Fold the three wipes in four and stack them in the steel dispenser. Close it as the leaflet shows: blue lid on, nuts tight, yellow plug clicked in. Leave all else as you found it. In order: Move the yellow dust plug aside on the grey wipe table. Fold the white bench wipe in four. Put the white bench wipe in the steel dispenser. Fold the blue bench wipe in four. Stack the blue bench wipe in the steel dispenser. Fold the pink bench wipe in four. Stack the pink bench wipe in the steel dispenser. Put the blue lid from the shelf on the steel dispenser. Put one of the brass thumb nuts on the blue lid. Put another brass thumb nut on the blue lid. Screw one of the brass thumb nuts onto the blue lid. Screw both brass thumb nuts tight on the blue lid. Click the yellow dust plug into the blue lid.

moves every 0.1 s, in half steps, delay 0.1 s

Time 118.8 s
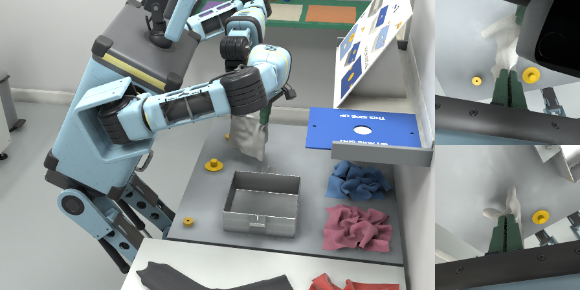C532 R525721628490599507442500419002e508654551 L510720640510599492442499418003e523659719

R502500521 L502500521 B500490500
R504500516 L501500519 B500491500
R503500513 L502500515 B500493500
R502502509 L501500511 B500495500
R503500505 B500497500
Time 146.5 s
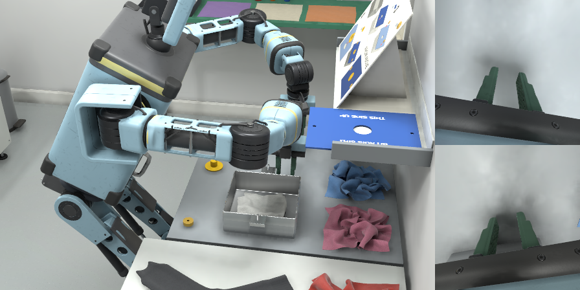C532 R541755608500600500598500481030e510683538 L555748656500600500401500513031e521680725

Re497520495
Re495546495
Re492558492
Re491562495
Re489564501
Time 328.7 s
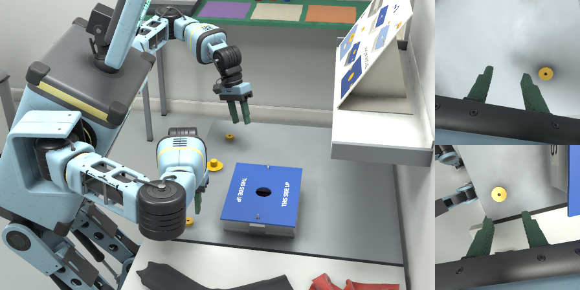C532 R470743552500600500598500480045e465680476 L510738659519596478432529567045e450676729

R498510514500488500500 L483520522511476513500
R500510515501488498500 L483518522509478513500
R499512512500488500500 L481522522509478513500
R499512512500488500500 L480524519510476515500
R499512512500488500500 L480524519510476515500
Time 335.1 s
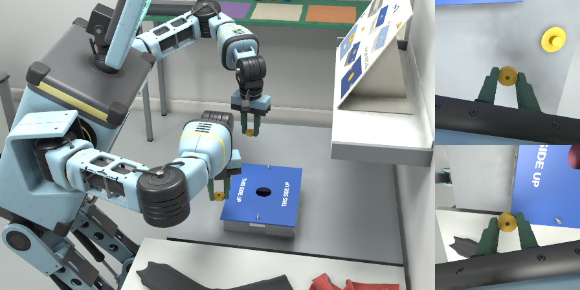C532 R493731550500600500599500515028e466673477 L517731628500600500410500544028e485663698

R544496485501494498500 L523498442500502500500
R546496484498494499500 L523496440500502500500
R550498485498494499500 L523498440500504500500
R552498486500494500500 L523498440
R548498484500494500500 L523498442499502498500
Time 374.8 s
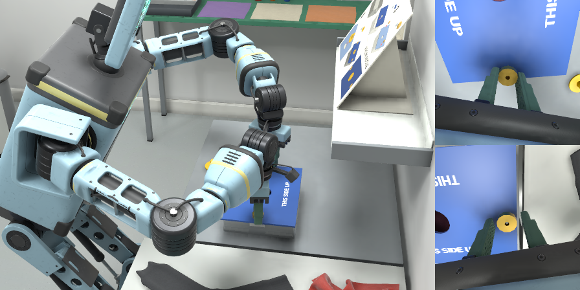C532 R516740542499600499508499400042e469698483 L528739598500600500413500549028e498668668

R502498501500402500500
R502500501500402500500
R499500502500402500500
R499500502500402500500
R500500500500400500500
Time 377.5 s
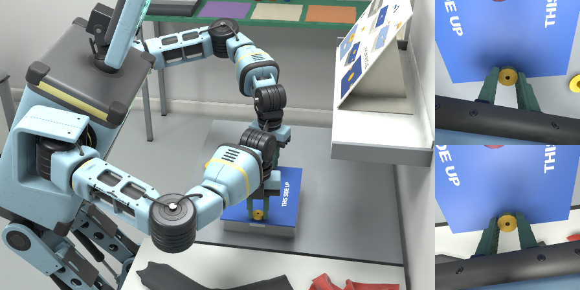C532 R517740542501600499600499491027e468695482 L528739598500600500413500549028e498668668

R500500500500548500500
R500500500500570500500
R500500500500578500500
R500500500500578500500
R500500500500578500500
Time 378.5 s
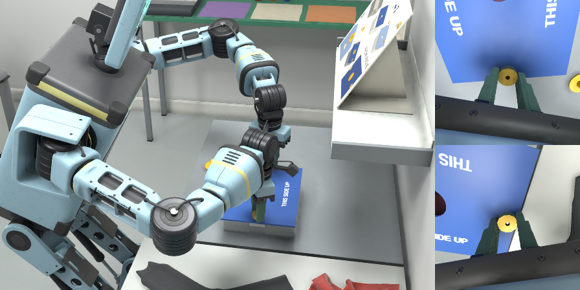C532 R516740542499600499513499401027e469699484 L528739598500600500413500549028e498668668

R500500500500578500500
R500500500500580500500
R500500500500580500500
R500500500500578500500
R500500500500578500500
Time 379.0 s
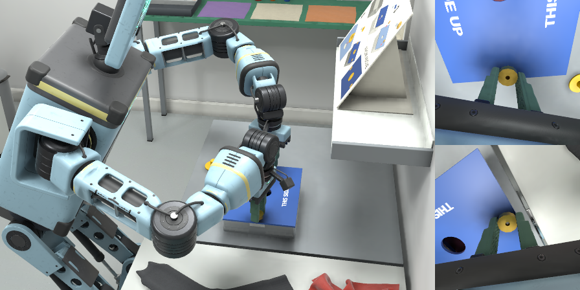C532 R516740542498600500448499415027e468701484 L528739598500600500413500549028e498668668

R501500498500578500500
R501500498500578500500
R500500500500580500500
R500500500500580500500
R500500500500578500500
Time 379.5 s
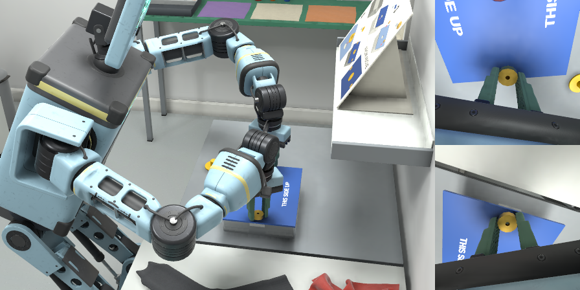C532 R516740542498600501402499480027e468704485 L528739598500600500413500549028e498668668

R500500500500564500500
R500500500500532500500
R500500500498508499500
hold
R500500500500500500500
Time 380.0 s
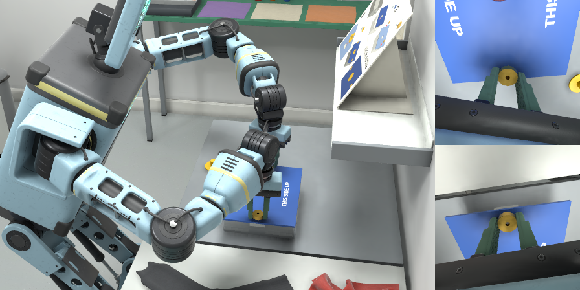C532 R517740542499600501400499509027e468706485 L528739598500600500413500549028e498668668

R500500500500500500515
hold
hold
hold
hold
R500500500500482500500
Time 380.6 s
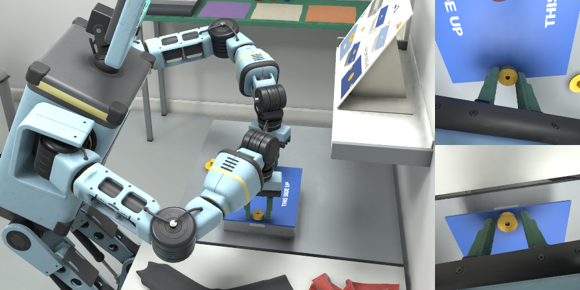C532 R517740542499600501400499509042e468706485 L528739598500600500413500549028e498668668

R500500500500442500500
R500500500500412500500
R498500499500402500500
R498500499500402500500
R500500500500402500500
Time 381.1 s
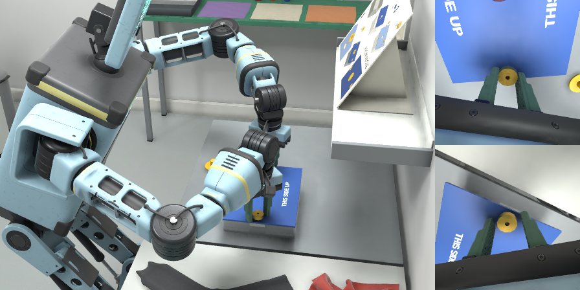C532 R516740542499600500421499438042e468703484 L528739598500600500413500549028e498668668

R500500500499402502500
R501498498500402500500
R501500498500400500500
R500500500500400500500
R502500501500402500500
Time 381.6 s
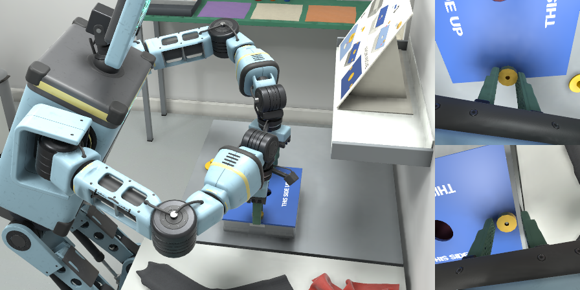C532 R516741542499600498503498400042e469699484 L528739598500600500413500549028e498668668

R502500501500402500500
R500500500499402502500
R500500500499402502500
R500498500500402500500
R500500500500402500500
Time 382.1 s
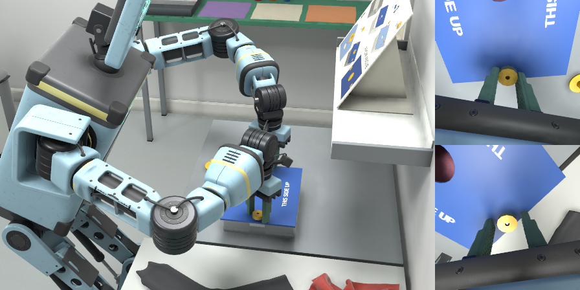C532 R517740542500600498582498443042e469697483 L528739598500600500413500549028e498668668

R500500500500402500500
R500500500502426501500
R500500500502466501500
hold
hold
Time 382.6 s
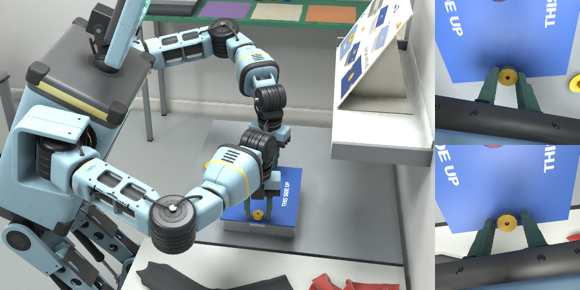C532 R517741542501600499600499491042e468696482 L528739598500600500413500549028e498668668

hold
R500500500500500500495
hold
R500500500500500500495
R500500500500502500495
R500500500500500500495
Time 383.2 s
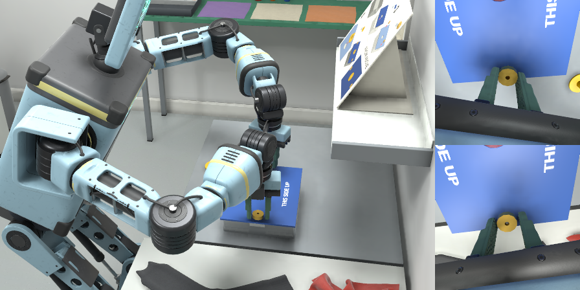C532 R517741542501600499600499491032e468696482 L528739598500600500413500549028e498668668

R500500500500500500495
R500500500500500500495
R500500500500500500495
hold
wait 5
R500500500500508500500
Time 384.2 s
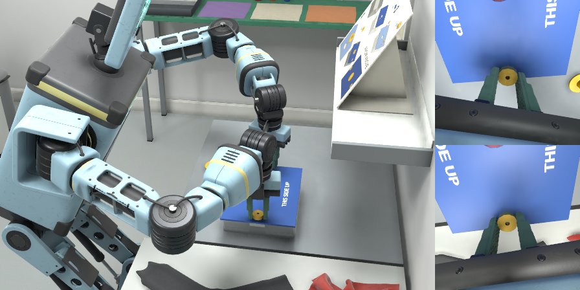C532 R517741542501600499600499491027e468696482 L528739598500600500413500549028e498668668

R500500500498536499500
R500500500498564499500
R500500500500578500500
R500500500500580500500
R500500500500578500500
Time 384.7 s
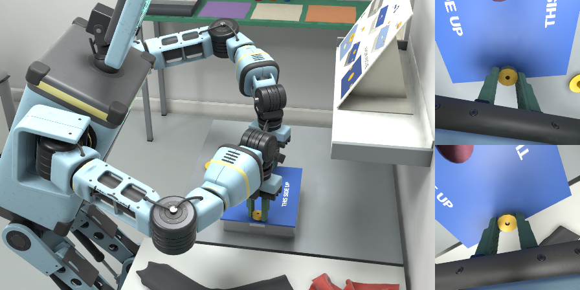C532 R516741542500600498584499445027e469697483 L528739598500600500413500549028e498668668

R500500500500578500500
R500500500500578500500
R500500500500580500500
R500500500500580500500
R500500500500578500500
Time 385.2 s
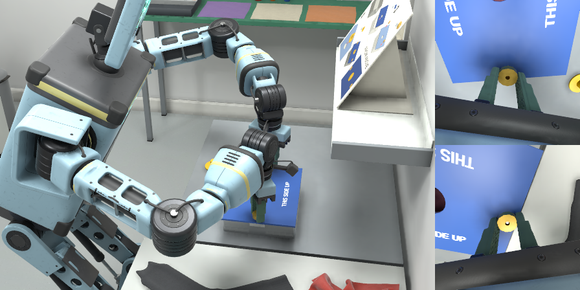C532 R516741542499600499524499403027e469699484 L528739598500600500413500549028e498668668

R500500500498578499500
R500500500498580499500
R502500501498580499500
R502500501498578499500
R500500500498578499500
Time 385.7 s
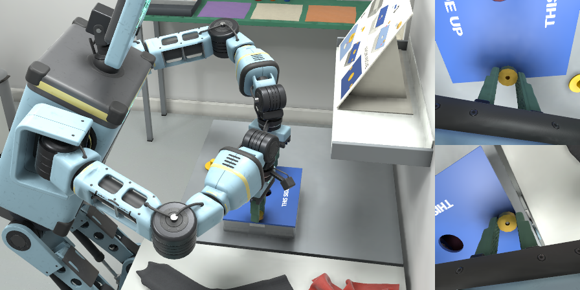C532 R516741542498600500452499412027e468702485 L528739598500600500413500549028e498668668

R500500500498578499500
R500500500498578499500
R500500500500580500500
R500500500500580500500
R500500500500578500500
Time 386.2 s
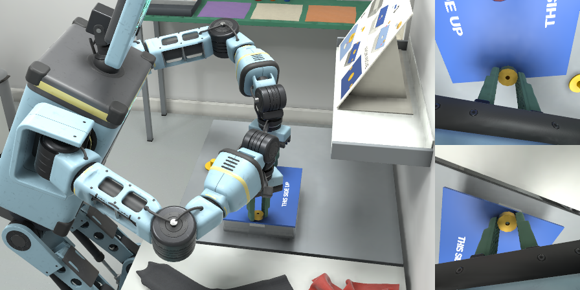C532 R516741542498600501403499476027e468706486 L528739598500600500413500549028e498668668

R500500500500570500500
R500500500500542500500
R500500500500514500500
hold
hold
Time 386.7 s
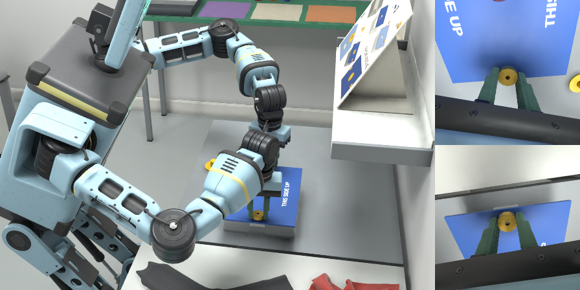C532 R517741542499600501400499509027e467707486 L528739598500600500413500549028e498668668

R500500500500500500515
hold
hold
hold
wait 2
R500500500498500499500e501492496
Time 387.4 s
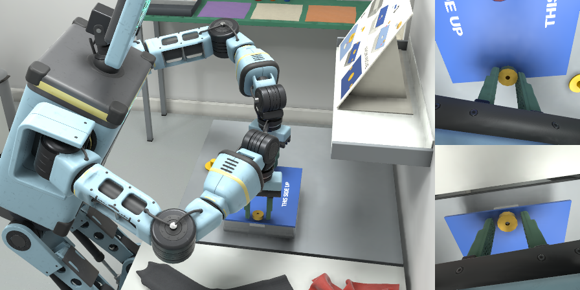C532 R517741542499600501400499509042e468707486 L528739598500600500413500549028e498668668

Re502484494
R501498498499500498500
R501500498499500498500e500488494
R500502500
hold
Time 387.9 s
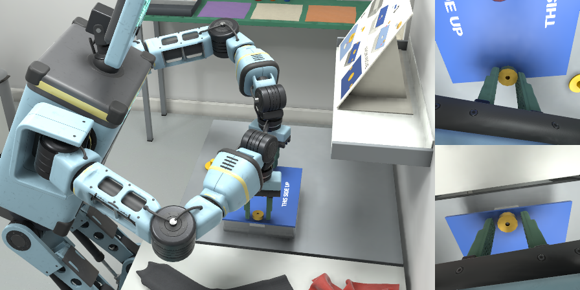C532 R517741542500600500400500509042e468704485 L528739598500600500413500549028e498667668

hold
R500498500500478500500
R500500500500438500500
R500500500500410500500
R500500500500402500500
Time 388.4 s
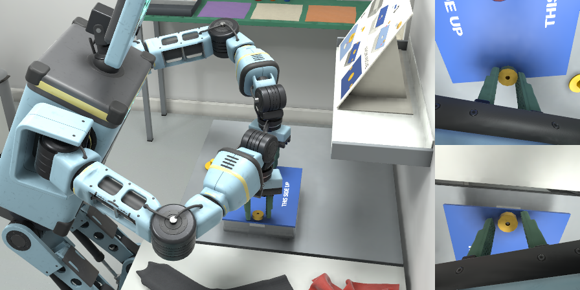C532 R517741542500600500405500469042e468703484 L528739598500600500413500549028e498667668

R500500500500402500500
R500500500500402500500
R500500500500402500500
R500500500500402500500
R501500498500400500500
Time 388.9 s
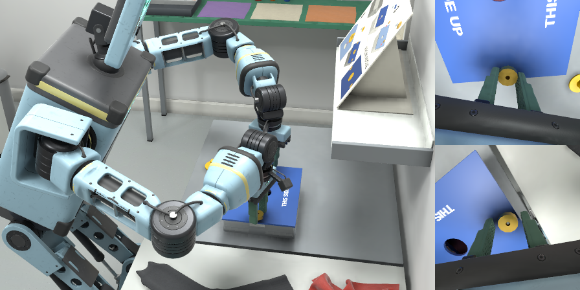C532 R517741542500600500459500409042e468700483 L528739598500600500413500549028e498667668

R501500498500400500500
R500500500500402500500
R498500501500402500500
R500498500500402500500
R500500500500402500500
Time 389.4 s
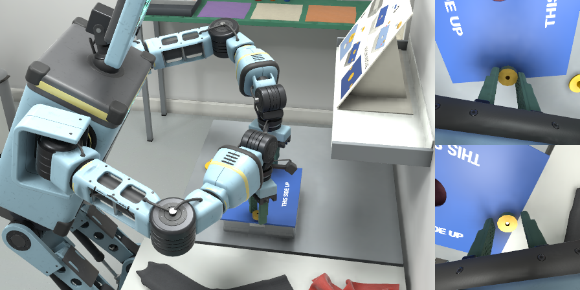C532 R516741542500600500549500413042e468698482 L528739598500600500413500549028e498667668

R500500500499402502500
R500500500499400502500
R499500502500402500500
R500500500500432500500
R500500500500472500500
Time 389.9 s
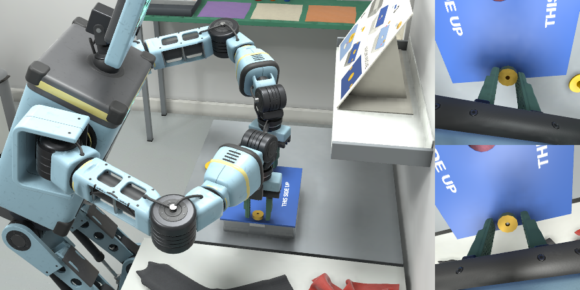C532 R516741542500600500599500485042e468695482 L528739598500600500413500549028e498667668

R500500500500494500500
hold
hold
R500500500500500500495
hold
R500500500500500500495
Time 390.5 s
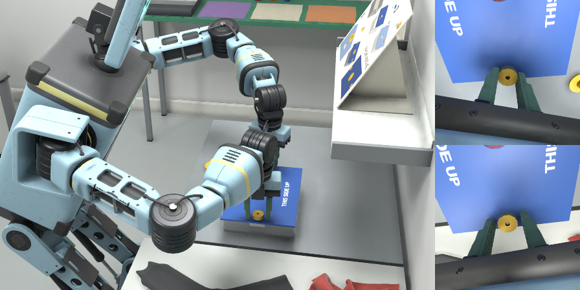C532 R516741542500600500600500491037e468695482 L528739598500600500413500549028e498667668

hold
R500500500500500500495
hold
R500500500500500500495
hold
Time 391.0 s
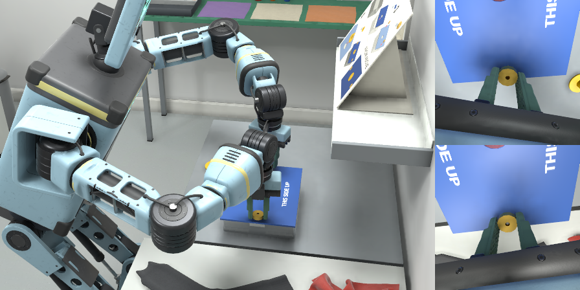C532 R517741542500600500600500491028e468695482 L528739598500600500413500549028e498667668

hold
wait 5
R500500500500510500500
R500500500500540500500
R500500500500568500500
R500500500500578500500
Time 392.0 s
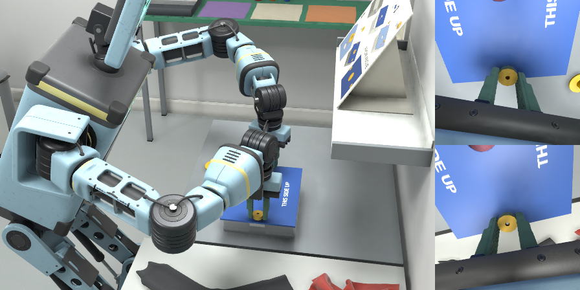C532 R517741542500600500596500471027e468695482 L528739598500600500413500549028e498667668

R500500500501578498500
R500500500501578498500
R500500500500578500500
R500500500500580500500
R500500500500580500500
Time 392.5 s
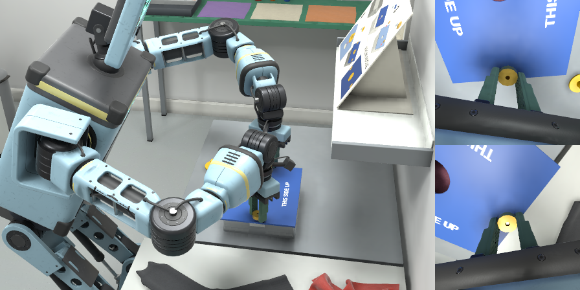C532 R517741542500600500551500414027e468698483 L528739598500600500413500549028e498667668

R501500498500578500500
R501500498500578500500
R500500500500580500500
R500500500500580500500
R500500500500578500500
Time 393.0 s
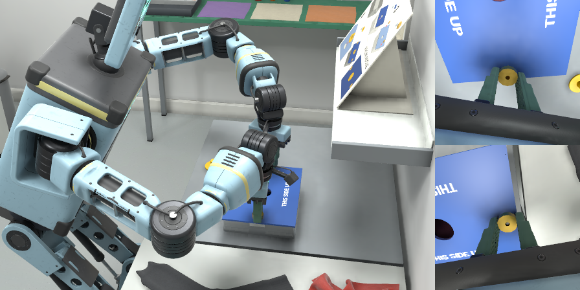C532 R517741542500600500478500402027e468700483 L528739598500600500413500549028e498667668

R500500500498578499500
R500500500498580499500
R501500498500578500500
R501500498500578500500
R500500500500580500500
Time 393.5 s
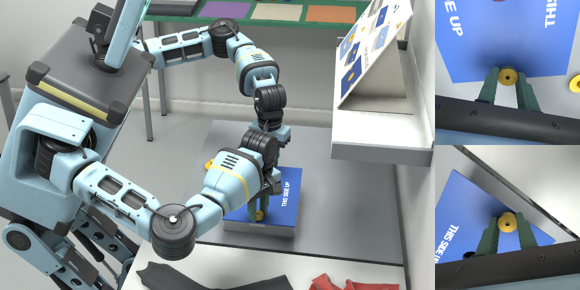C532 R517741542500600500414500449027e468703484 L528739598500600500413500549028e498667668

R500500500500580500500
R500500500500578500500
R500500500498568499500
R500500500498540499500
R500500500500516500500
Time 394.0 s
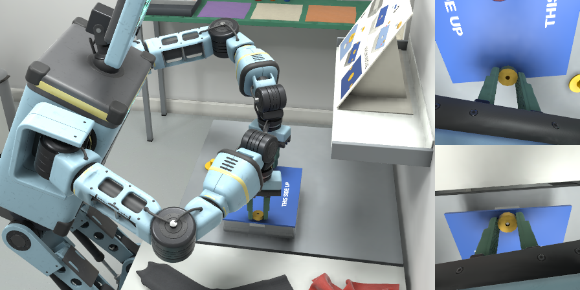C532 R517741542500600499400500507028e468706486 L528739598500600500413500549028e498667668

hold
hold
R500500500500500500515
hold
hold
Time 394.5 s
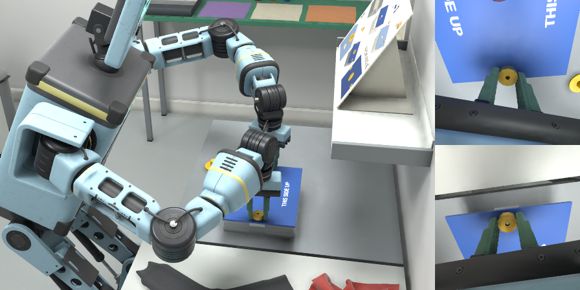C532 R517741542500600500400500508034e468706486 L528739598500600500413500549028e498667668

hold
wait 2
R500500500500488500500
R500500500500450500500
R500500500500416500500
R500500500500404500500
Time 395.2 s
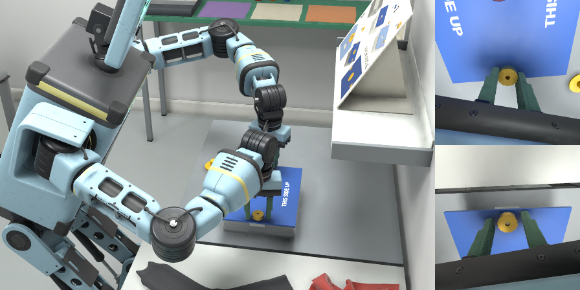C532 R517741542500600500400500492043e468705485 L528739598500600500413500549028e498667668

R500500500500402500500
R500498500500400500500
R499500502500400500500
R500500500500402500500
R500500500500402500500
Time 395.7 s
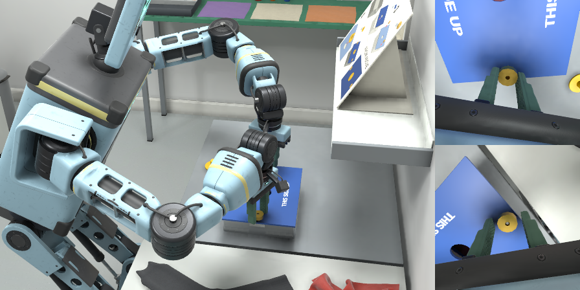C532 R516741542500600500455500411043e468701484 L528739598500600500413500549028e498667668

R500500500500402500500
R500500500500402500500
R500500500500402500500
R500500500500402500500
R500500500499400502500
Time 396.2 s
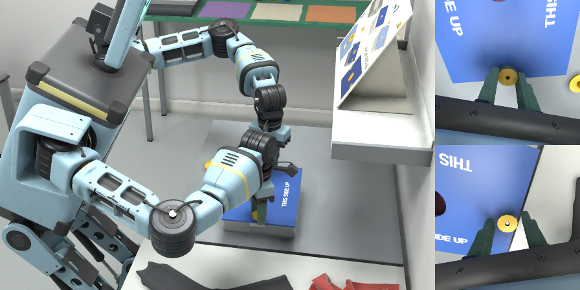C532 R517741542501600500536500407043e468699483 L528739598500600500413500549028e498667668

R500500500499400502500
R501498502500402500500
R500500500500402500500
R500500500500420500500
R500500500500460500500
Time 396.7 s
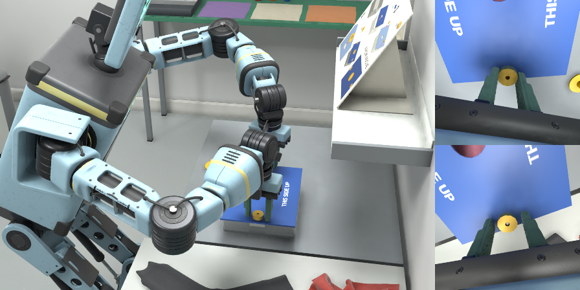C532 R517741542500600500597500474043e468696482 L528739598500600500413500549028e498667668

hold
hold
R498500499500500500500
hold
R500500500
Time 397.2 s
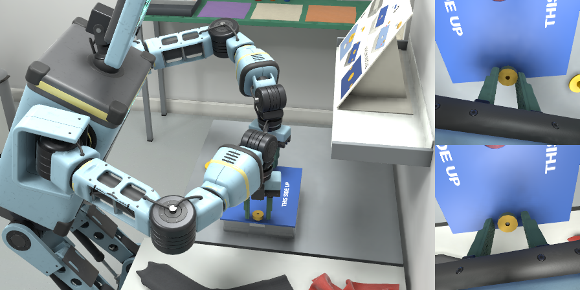C532 R516741542500600500600500492043e468696482 L528739598500600500413500549028e498667668

hold
hold
R500500500500500500495
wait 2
R500500500500500500495
hold
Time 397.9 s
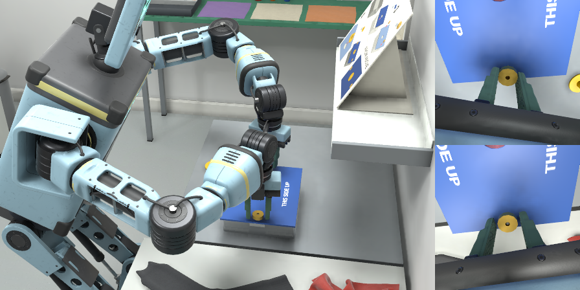C532 R516741542500600500600500492033e468696482 L528739598500600500413500549028e498667668

R500500500500500500495
hold
R500500500500500500495
hold
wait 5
R500500500500516500500
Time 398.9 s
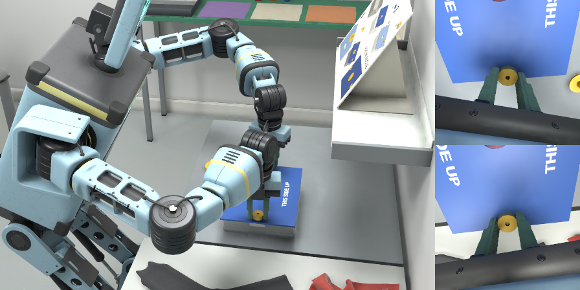C532 R517741542500600500600500492028e468696482 L528739598500600500413500549028e498667668

R500500500500546500500
R500500500500572500500
R500500500500570500505
R500500500501550498500
R501500498501534498500
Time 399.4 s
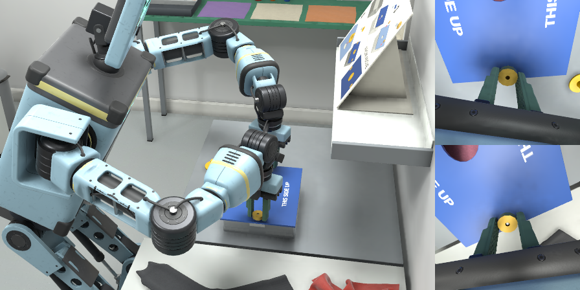C532 R517741542500600500588500452030e468697483 L528739598500600500413500549028e498667668

R500500500500528500500
R500500500500528500505
R502500501500546500500
R500500500500566500505
R500500500500576500500
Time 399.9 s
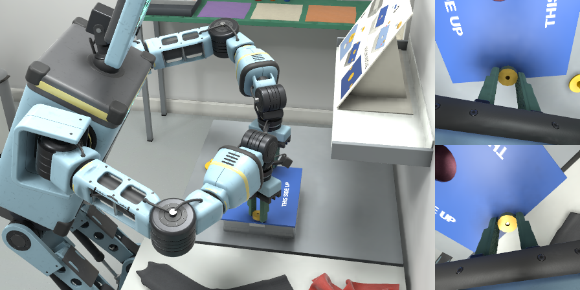C532 R517741542500600500561500421029e468699483 L528739598500600500413500549028e498667668

R500500500500580500505
R500500500500572500500
R500500500500550500500
R500500500498534499500
R498500499500528500505
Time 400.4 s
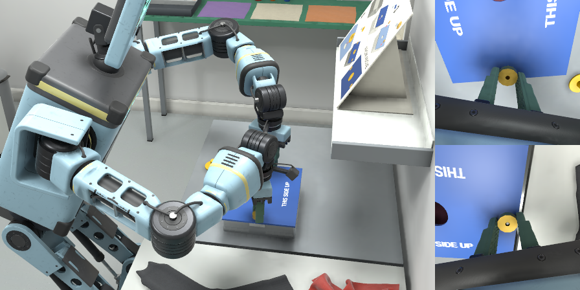C532 R517741542500600500507500400028e468701484 L528739598500600500413500549028e498667668

R500500500500528500500
R500500500500546500505
R500500500500492500500
R500500500500468500505
R500500500500484500505
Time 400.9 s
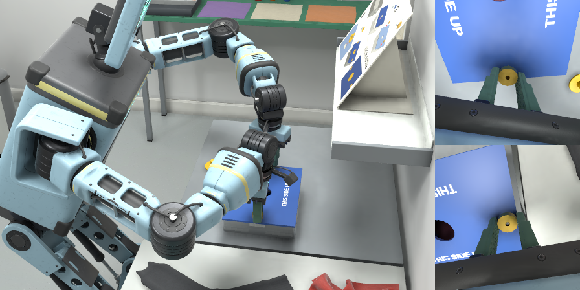C532 R516741542500600500496500400028e468701484 L528739598500600500413500549028e498667668

R500500500500498500505
hold
R500500500500500500515
hold
hold
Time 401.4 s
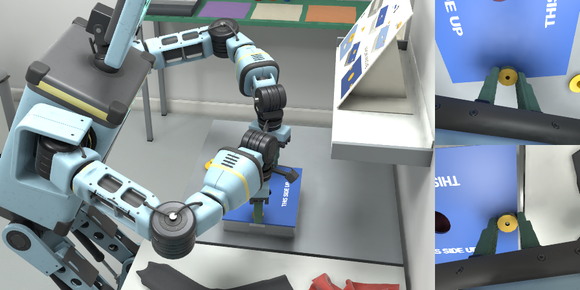C532 R516741542500600500498500400043e468701484 L528739598500600500413500549028e498667668

hold
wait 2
R500500500500480500500
R500500500500442500500
R500500500500412500500
R500500500500400500500
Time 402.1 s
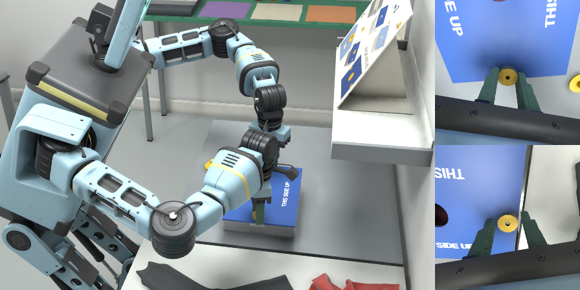C532 R517741542500600500518500402042e468700483 L528739598500600500413500549028e498667668

R500500500500400500500
R498500499500404500500
R498500499500438500500
R500498500500476500500
hold
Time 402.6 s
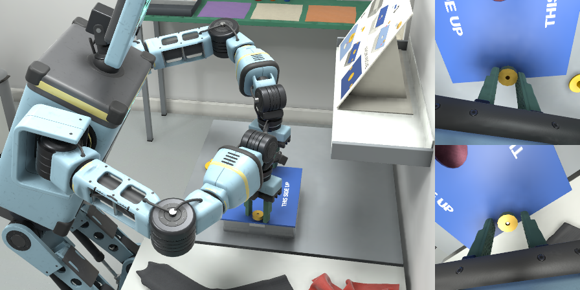C532 R516741542500600500585500447042e468698482 L528739598500600500413500549028e498667668

hold
hold
R502500501500502500495
hold
R500500500500500500495
hold
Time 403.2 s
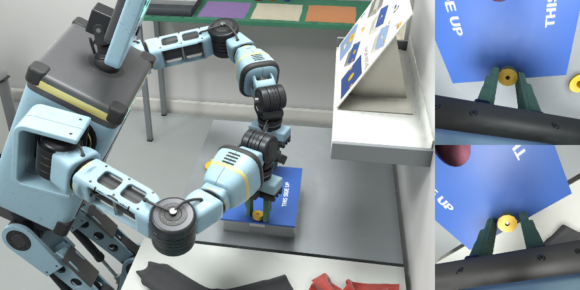C532 R517741542500600500585500448032e468698483 L528739598500600500413500549028e498667668

R500500500500500500495
hold
R500500500500500500495
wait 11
R500500500500504500500
R500500500500512500500
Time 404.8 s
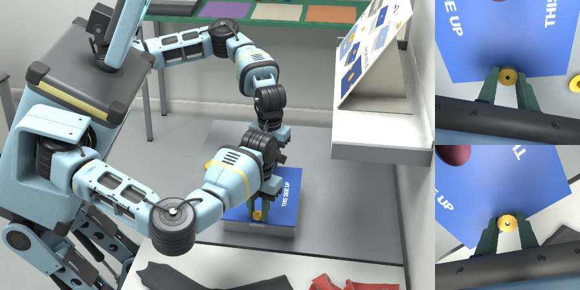C532 R516741542500600500585500448029e468698483 L528739598500600500413500549028e498667668

R500500500500520500500
R500500500500522500500
R500500500500522500500
R500500500500522500500
R500500500500522500505
